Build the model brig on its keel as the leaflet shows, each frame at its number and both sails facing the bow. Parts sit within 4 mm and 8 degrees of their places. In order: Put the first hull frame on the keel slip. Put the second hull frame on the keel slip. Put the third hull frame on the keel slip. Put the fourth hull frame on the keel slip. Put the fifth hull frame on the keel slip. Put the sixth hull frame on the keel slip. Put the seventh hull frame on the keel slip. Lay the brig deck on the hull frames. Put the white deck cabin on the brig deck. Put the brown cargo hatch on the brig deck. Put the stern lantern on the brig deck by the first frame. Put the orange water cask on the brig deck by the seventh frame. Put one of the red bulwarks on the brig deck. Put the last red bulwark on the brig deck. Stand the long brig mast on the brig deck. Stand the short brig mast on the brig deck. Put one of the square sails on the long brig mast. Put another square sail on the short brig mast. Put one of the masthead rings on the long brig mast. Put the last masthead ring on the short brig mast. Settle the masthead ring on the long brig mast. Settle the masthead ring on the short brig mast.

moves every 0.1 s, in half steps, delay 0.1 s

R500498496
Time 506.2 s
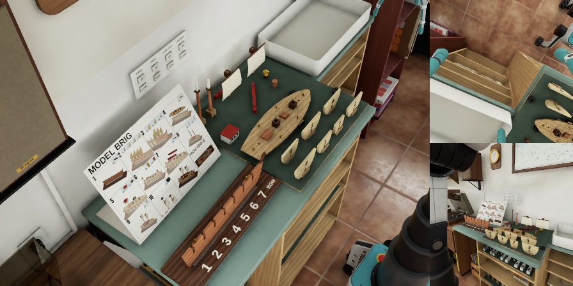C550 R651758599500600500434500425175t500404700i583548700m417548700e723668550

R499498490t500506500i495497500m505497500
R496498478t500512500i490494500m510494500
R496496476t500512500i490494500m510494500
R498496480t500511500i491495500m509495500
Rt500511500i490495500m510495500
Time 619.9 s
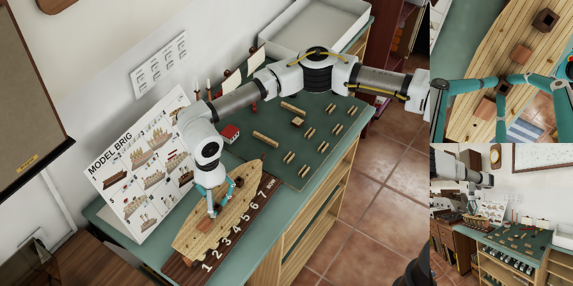C550 R486791430505600500581496442017t500489697i514508698m485508698e556710480

R500512496t500504499
R500514496
R502514496
R502512496
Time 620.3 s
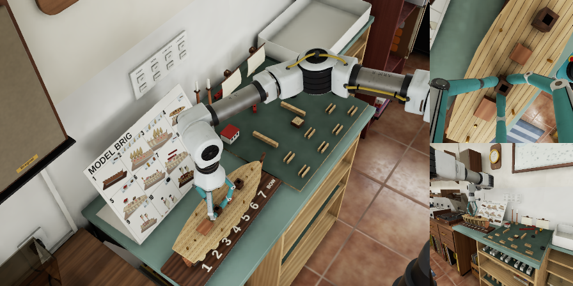C550 R486794430505600500581496442017t500488697i514508698m485508698e556712479

R502508496
hold
hold
hold
R502500498t500502500i484497495m516497495
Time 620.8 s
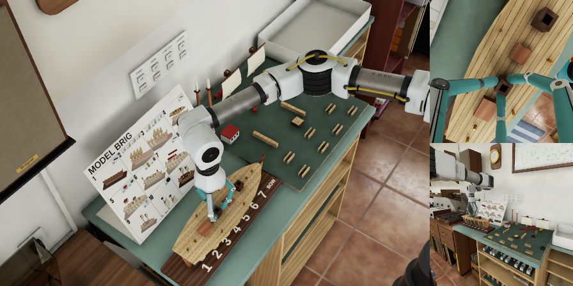C550 R486795430505600500581496442018t500488697i515507699m484508699e556712479

Rt500501500i500500501m500500501
Rt500499500i501501500m499501500
Rt500498500i501501500m499501500
Rt500498499i501501499m499501499
Rt500497500i502502500m499501500
Rt500493501i504503500m496504500
Rt500492502i504503501m496504501
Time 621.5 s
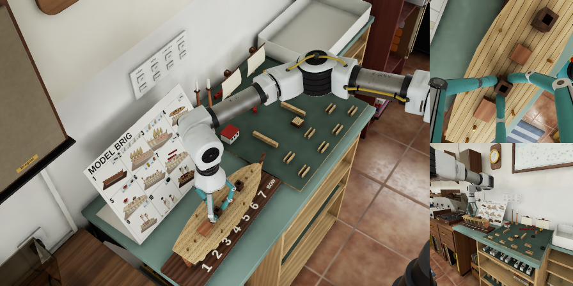C550 R486795430505600500581496442023t500485697i517509698m482509698e556713479

Rt500493502m497502501
hold
Rt500498501i501501500
hold
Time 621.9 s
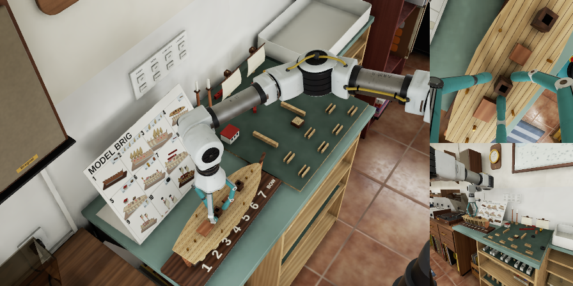C550 R486795430505600500581496442037t500475699i521512699m478512699e556713479

Rt500499500
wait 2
R500480496
R500464496
R502458498
R504464504t500497500i503502500m498502500
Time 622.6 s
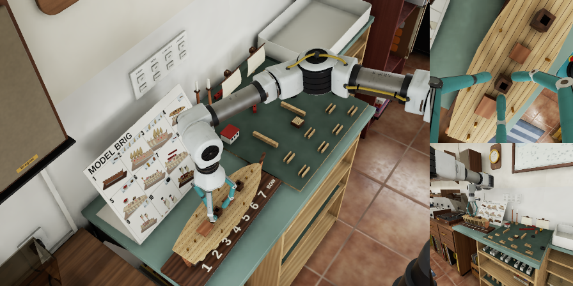C550 R485792430505600500581496442037t500475699i521512699m478512699e556711479

R506470521t500491500i508505500m493505500
R508474541t500488500i510506500m490506500
R513480572500502500500
R514488598500506500500i504502500
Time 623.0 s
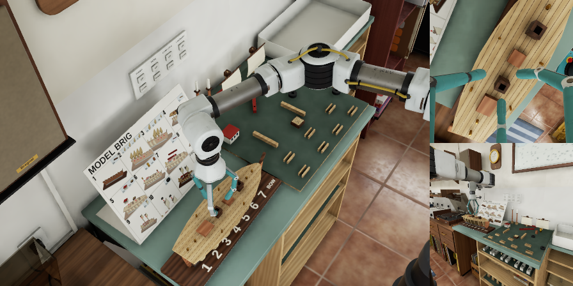C550 R486788434505600500581496442057t500464699i530517699m470518700e557709482

R514498618500512500500
R512508628500516502500
R509518632500520502500
R509524634502524502500
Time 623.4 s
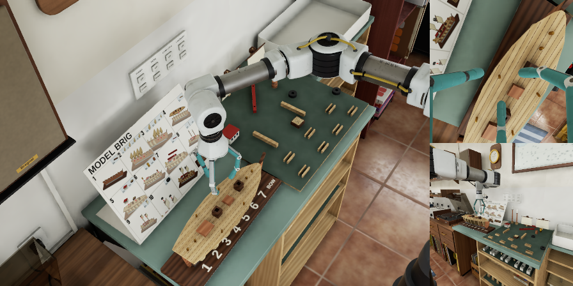C550 R488788453504600500577496437062t500462699i532519699m468519700e564708491

R509528632502526502500
R509532632502528502500
R513534630502530502500
R517536628502532502500
